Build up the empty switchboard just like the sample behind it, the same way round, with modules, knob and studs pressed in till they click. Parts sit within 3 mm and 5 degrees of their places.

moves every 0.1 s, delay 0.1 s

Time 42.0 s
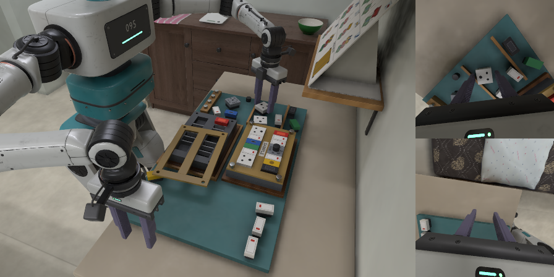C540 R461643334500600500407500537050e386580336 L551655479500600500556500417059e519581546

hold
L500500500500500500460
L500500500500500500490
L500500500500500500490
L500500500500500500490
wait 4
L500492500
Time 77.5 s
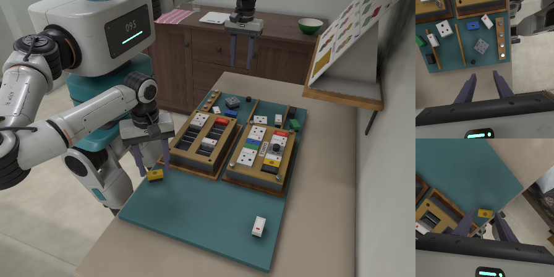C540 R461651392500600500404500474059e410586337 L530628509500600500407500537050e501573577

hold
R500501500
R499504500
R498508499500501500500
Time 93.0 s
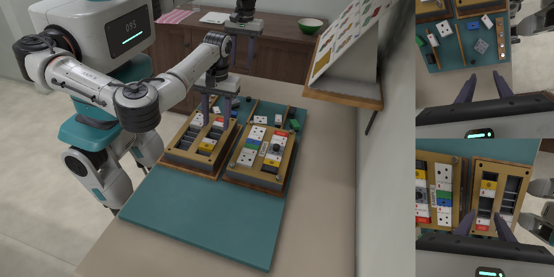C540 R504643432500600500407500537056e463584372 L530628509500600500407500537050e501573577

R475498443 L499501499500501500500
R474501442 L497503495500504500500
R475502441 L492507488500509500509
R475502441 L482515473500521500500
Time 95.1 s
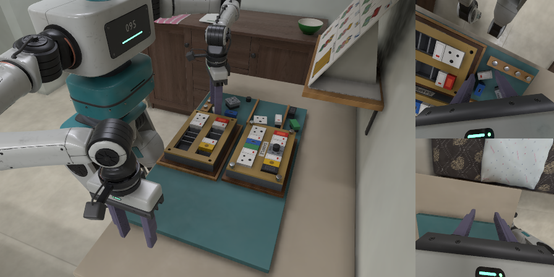C540 R461643335500600500407500537056e386579336 L505652472500600500480500598059e519581546

L500507501500502500500
L500508500
L500507500
L500504500
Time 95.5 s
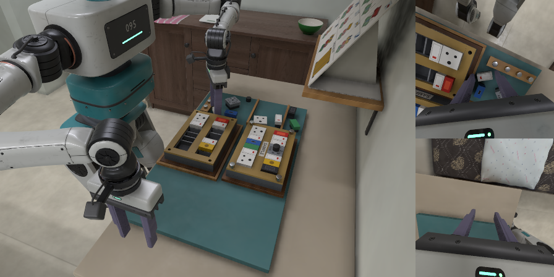C540 R461643335500600500407500537056e386579336 L505654472500600500482500598059e519583546

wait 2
L500500500500500500460
L500500500500500500460
L500500500500500500460
L500500500500500500460
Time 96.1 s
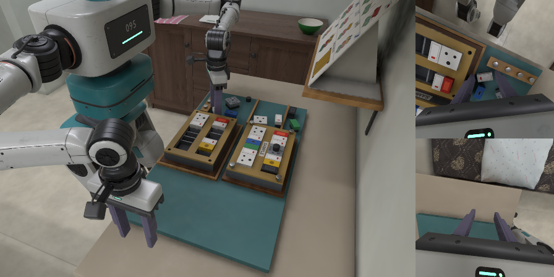C540 R461643335500600500407500537056e386579336 L505655472500600500482500598056e519583546

L500500500500500500490
L500500500500500500490
L500500500500500500490
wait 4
L500493500
L500484499500499500500
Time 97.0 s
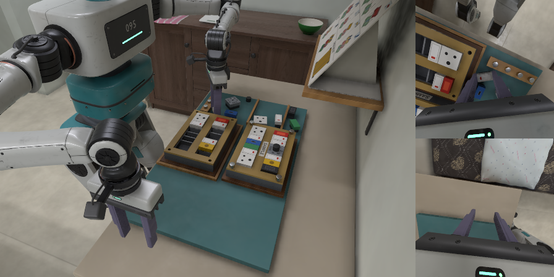C540 R461643335500600500407500537056e386579336 L505655473500600500482500598044e519583546

L500471494500495500500
L500462485500488500500
L500468470500476500500e509482467
L500479456500466500500e508485453
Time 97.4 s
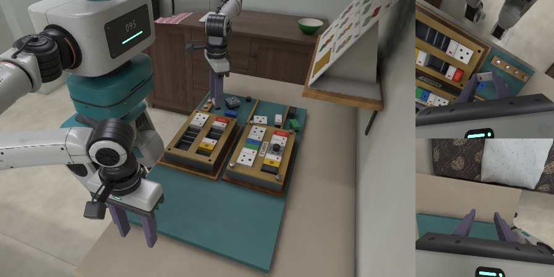C540 R461643335500600500407500537056e386579336 L505641468500600500468500595044e520578543

Re501497499 L501488449500461500500
L500494448500459500500
L500496452499462499500
L500499460499468499500
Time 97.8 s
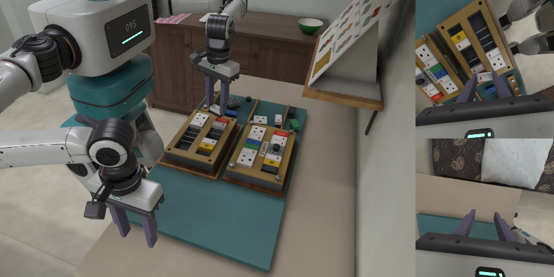C540 R461643335500600500407500537056e386578336 L505636445500600501420499560044e522573520

L501503474499479500500
L500508489499491500500
L500513497
L500516499499499500500
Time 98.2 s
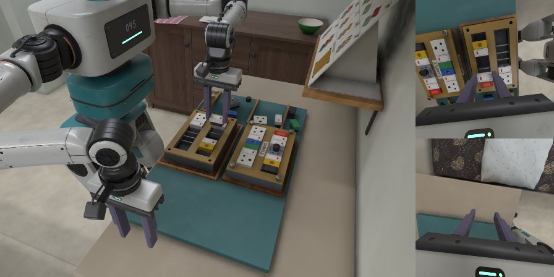C540 R461643335500600500407500537056e386578336 L505639436500600500407500537044e521574509

L500513500
L500508501
hold
hold
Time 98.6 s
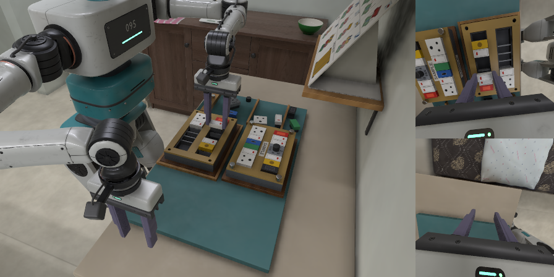C540 R461643335500600500407500537056e386578336 L505643436500600500407500537044e521577509

hold
L501502500
L502505500
L501506500
L500506500
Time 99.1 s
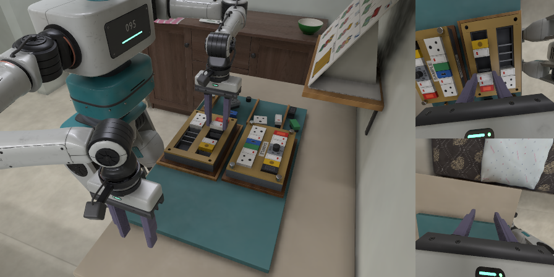C540 R461643335500600500407500537056e386578336 L506645436500600500407500537044e521577510

hold
L500502500
hold
hold
L500505500
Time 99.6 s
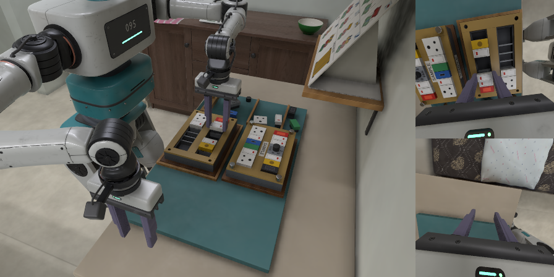C540 R461643335500600500407500537056e386578336 L506646436500600500407500537044e521578510

L500509500
L500512500
L500513500
R501501500 L500516500
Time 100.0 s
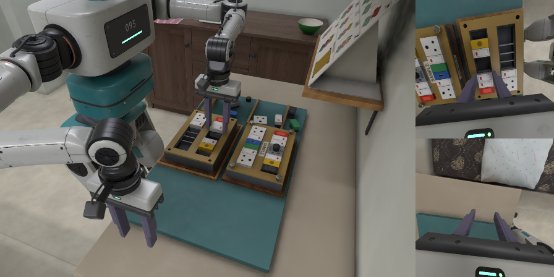C540 R461643335500600500407500537056e386578336 L506648436500600500407500537044e521579510

L500517500
hold
hold
L500508500
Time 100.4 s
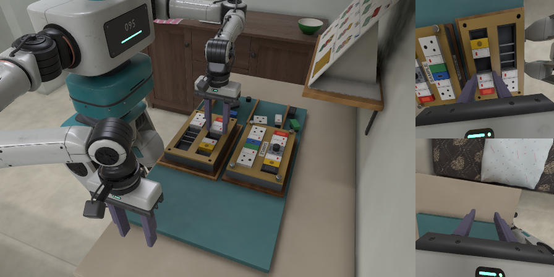C540 R461643335500600500407500537056e386578336 L506649436500600500407500537044e521580509

L500502500500500500512
L500500500
hold
hold
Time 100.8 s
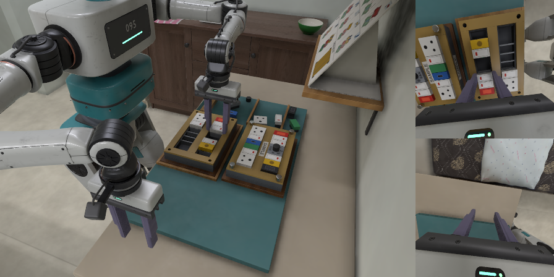C540 R461643335500600500407500537056e386578336 L506649436500600500407500537044e521580510

hold
hold
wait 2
L502492507500500500503
L506484516e503488516
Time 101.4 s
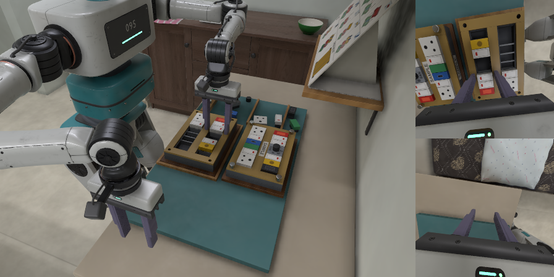C540 R461643335500600500407500537056e386578336 L506649436500600500407500537056e521580510

L515485534
L521491550
L524498557
L523503554
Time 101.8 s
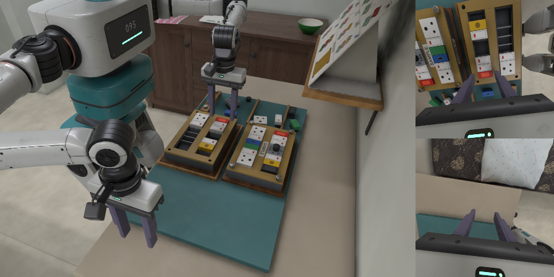C540 R461643335500600500407500537056e386578336 L512643450500600499407501537059e522576525

L516506538
L508509520e496499517
L503514508e498502506
Re500500500 L501517502
